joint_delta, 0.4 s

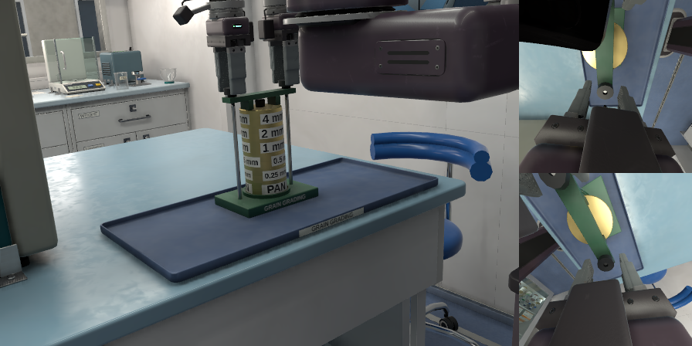R joints -16 27 33 79 0 42 -59, 477 -73 249, -1 -1 -100, 97 -26 -1, 50. L joints -17 30 27 83 0 40 -85, 478 58 247, 1 0 -100, -98 21 -1, 50. Torso joints 858. Base. Camera -346 617 351, 77 -57 -27, -61 -79 -6

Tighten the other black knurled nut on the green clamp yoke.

R542406498568500527458500 L542405499570501526459500 B500500500
